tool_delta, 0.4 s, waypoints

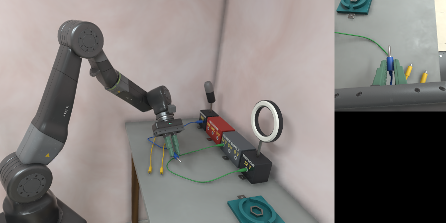R 53 477 754, 29 75 -60, -89 -1 -45, 14. Base. Camera 1373, 2 39 92, 100 -6 0

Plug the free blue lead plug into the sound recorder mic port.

R466440454539500456486 B500500500
